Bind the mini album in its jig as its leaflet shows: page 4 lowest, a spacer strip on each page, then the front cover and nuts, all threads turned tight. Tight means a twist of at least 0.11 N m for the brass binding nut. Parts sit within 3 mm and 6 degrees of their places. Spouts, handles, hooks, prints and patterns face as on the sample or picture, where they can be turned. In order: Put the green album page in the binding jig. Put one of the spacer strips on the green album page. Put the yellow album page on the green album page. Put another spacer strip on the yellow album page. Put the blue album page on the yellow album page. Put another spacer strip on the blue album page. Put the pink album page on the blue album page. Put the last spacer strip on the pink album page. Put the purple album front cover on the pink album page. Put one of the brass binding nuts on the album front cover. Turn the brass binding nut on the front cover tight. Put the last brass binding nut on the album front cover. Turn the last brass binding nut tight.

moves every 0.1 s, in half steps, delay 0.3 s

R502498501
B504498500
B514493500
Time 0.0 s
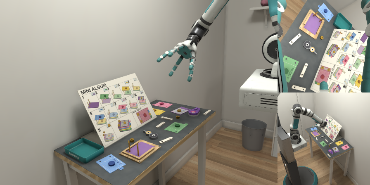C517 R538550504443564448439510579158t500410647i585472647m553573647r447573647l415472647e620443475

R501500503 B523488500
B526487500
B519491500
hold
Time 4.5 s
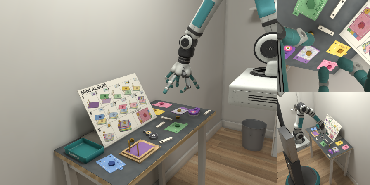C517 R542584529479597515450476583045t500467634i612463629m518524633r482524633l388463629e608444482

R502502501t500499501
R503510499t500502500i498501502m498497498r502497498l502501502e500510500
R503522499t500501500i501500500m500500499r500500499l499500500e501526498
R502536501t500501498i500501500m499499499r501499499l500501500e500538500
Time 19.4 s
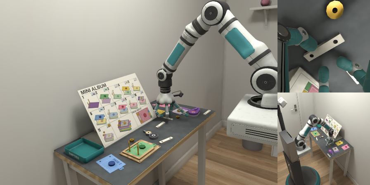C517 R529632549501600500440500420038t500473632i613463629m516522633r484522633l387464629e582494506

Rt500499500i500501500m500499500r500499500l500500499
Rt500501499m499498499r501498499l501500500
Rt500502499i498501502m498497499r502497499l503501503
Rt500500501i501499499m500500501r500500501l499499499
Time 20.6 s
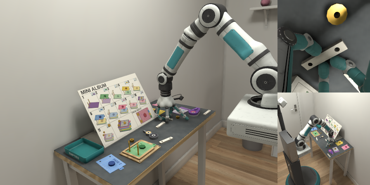C517 R529635549501600500440500420018t500482633i613463629m510514633r490514633l390464632e580496506

Rt500504497i497501502m498497497r501498497l499500499
Rt500506497i494502506m498497497r501497497l503501503
Rt500505497l506502505
R503500499500500500500i494502505r502496497l507503506
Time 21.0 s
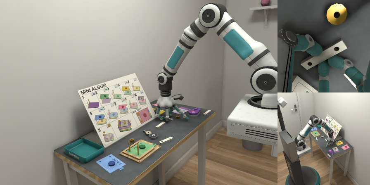C517 R529635549501600500440500420015t500483633i612463629m509512633r492512633l391464632e580496507

Ri494502505m499496497l507503506
Ri494502505
Rt500504498i494502505l507502505
hold
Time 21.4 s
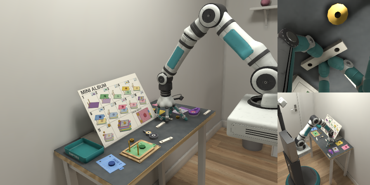C517 R529635549500600501440501420014t500484632i607465635m508513632r492512633l393465634e581495506

hold
hold
hold
Rr501495497l506502505
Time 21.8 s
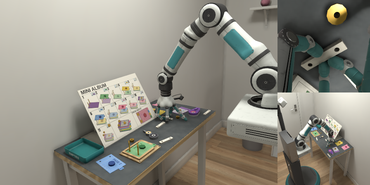C517 R529635549500600501440501420014t500484632i605466636m508513632r492513632l395466636e581495506

R502500501
R502488501
R501472498
R501444496499500502500
R499420496504500506500
R498408489507500511500
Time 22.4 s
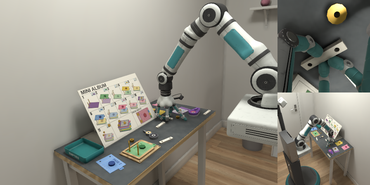C517 R529633549500600501440501420014t500484632i601467639m508513632r492512632l399467639e582494505

R495410479509500516500m500495498
R487434466509500516500
R479466452507502515500
R466488433508502520500
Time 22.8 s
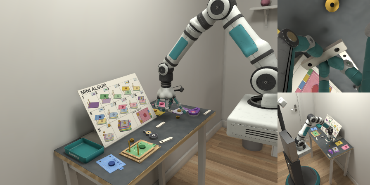C517 R528617547495600504440500420014t500484632i600467640m508513632r492512632l401468640e592484496

R459496413506500525500
R454498397501500526500
R448498388498500523500
R445498385494500517500
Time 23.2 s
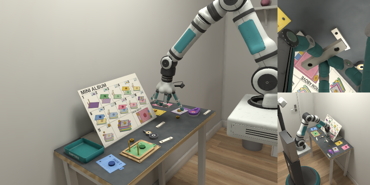C517 R521610535481598511439497421014t500484632i600467640m508512633r492512632l401468640e598479487

R445498385488500509500
R443498386485500501500
R443498386483498494500
R441498386484498484500
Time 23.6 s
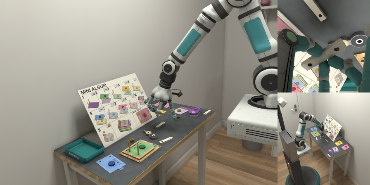C517 R510610511467594509440487421014t500484632i600467640m508512633r492512632l401468640e597478479

R440498388485500476500
R440500388487500470500
R442502388491500471500
R450510402495500477500
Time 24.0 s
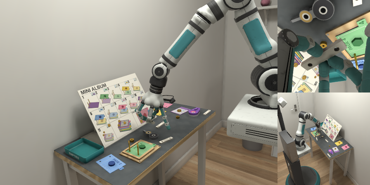C517 R497610485475597499439484422014t500484632i600467640m508512633r492512632l401468640e587482474

R462522421497500484500
R477528451496500492500
R491528478
R498516495t500504498m500495497r500495497
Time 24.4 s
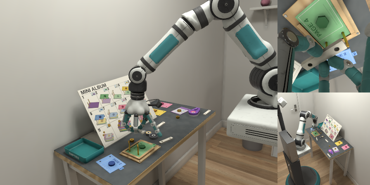C517 R486612463494600495436492423014t500484632i600467640m508512633r492512632l401468640e572492467

R501504498500500500500
hold
hold
R502500501
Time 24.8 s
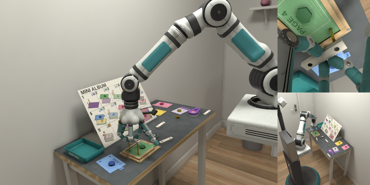C517 R484617458497600494436493423014t500484632i600467640m508512633r492512632l401468640e568494466

R501502503
R502504501
R504504501
R504506501
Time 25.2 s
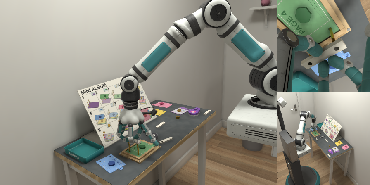C517 R484617458497600494436493424015t500483633i600467640m509512632r491512632l401468640e568495466

R502508501
hold
hold
hold
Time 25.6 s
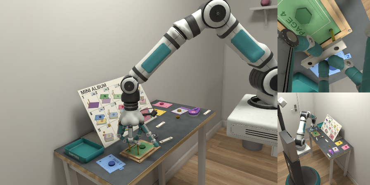C517 R484619458497600494436493423015t500483633i600467640m509512632r492512632l401468640e567496466

hold
hold
R504506501492498504500
R503514503487498508500
R503522503
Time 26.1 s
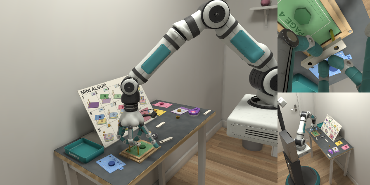C517 R483620458497600494436493424015t500483633i600467640m509512632r491512632l401468640e567496466

R504528501t500505496m500495497r499496498
R503530499
R502528501
R502522501
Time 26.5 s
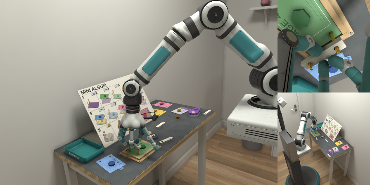C517 R483624458494599488437487424015t500483633i600467640m509512632r491512632l401468640e566497467

R502516501
R504508499
hold
hold
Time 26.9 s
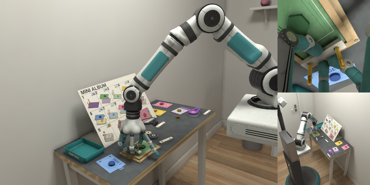C517 R483630458494599488437487424015t500483633i600467640m509512632r491512632l401468640e563499467

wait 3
R500496500
R499496502
hold
hold
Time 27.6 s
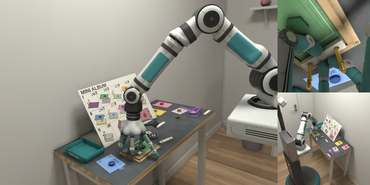C517 R483630458494599488437487424015t500483633i600467640m509512632r491512632l401468640e563499467

hold
Rt500503498m500498499r499498500
R504496499t500501500m500499500r500499500
R504494499t500499500m500501500r500501500
R502492501m501501500r499501500
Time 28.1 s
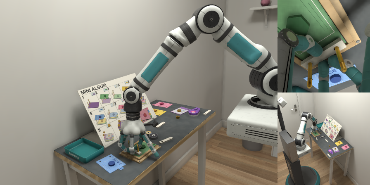C517 R483630458494599488437487424015t500483633i600467640m509512632r491512632l401468640e563499467

R502486501t500498500
R504476501t500498500m501501500r499502500
R513460500t500495500i503499497m504505500r497505500l496499497
R523450500499500502500t500493500i506498495m505508500r495507500l493498495
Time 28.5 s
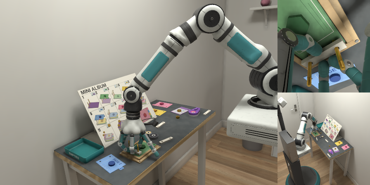C517 R483629458494599488437487424017t500482633i600467640m509513633r491513633l401468640e564499467

R544452496499500504500t500490499i508497493m507509500r493509500l493498495
R562464499500502506500t500494499m505507500l493498494
R567480515499502508500l495498495
R565492538500502511500t500499500i505499496
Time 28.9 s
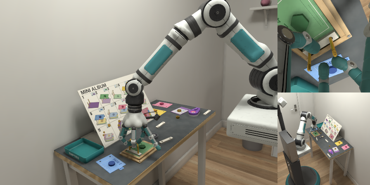C517 R488620458492599488437486424033t500474633i602467639m514519632r486519632l395466636e571492467

R560498570503504516500i505499496l497499497
R557500597504506518500i510497491l496499497
R552500612508508520500i509497492
R547498619510510519500
